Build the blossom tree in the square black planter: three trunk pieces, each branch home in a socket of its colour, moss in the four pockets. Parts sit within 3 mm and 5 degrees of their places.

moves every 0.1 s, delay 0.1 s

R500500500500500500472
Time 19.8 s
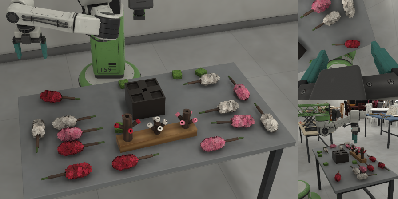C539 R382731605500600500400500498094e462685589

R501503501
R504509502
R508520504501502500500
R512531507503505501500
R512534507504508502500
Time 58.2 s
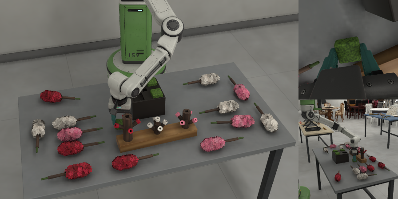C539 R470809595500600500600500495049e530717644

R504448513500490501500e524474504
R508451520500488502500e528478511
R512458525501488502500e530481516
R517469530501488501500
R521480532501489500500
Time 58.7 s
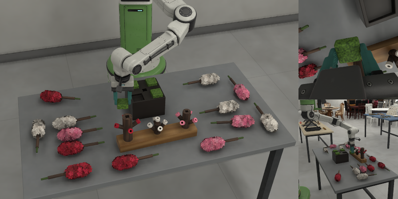C539 R474786603497600499599503511049e541707648

R527492532501491499500
R529502530501492498500
R525512525501494498500
R518518518500497498500
R510519511
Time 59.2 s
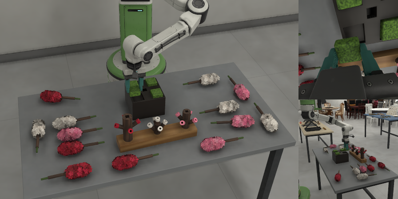C539 R486783618499600500596501527049e555705662

R505516505
R502510501
R500504500
hold
hold
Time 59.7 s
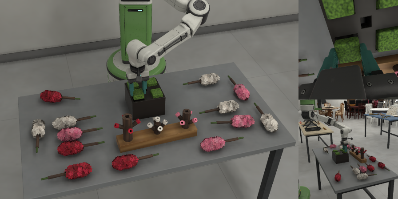C539 R489790621500600500596500528049e556708665

hold
R500501500508500496500
R499502500513500493500
R498502498510500495500
R499502498
R500505499496499502500
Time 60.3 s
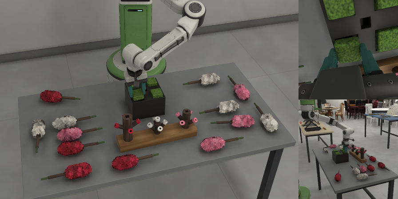C539 R489791621506599512596491527049e550708658

R500507501491500505500
R501508502491500505500
R501507502494500503500e508502512
R500504501497500502500
R500501500
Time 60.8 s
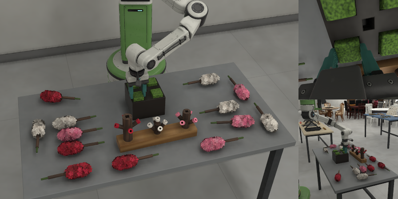C539 R489795621501600502596499528049e554711664

hold
hold
R500500500500500500517
hold
hold
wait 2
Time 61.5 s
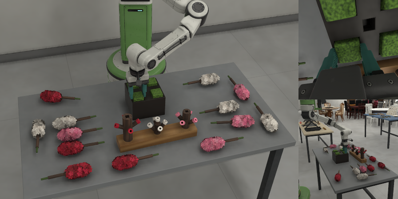C539 R489795621500600501596500528055e554710665

hold
hold
hold
R500488500
R500476500500499500500
R500467497500496500500
